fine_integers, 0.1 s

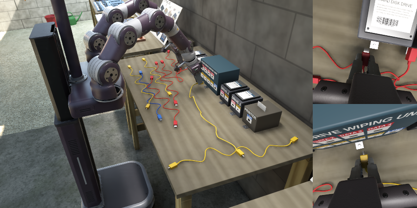R 575 3 58, 36 -2 -93, -3 -100 1, 16. L 586 319 49, 29 1 -96, 0 -100 -1, 16. Base. Camera 29 -1123 732, 21 81 -55, 96 -29 -6
57503,301,5829,30771,-415,5731,1582,58599,31889,4927,-30994,28,-4521,1592,0,0,0

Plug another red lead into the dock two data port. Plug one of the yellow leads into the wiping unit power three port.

58561,706,5217,30839,28,5874,0,58583,31882,4940,-30989,34,-4516,0,5,1,0
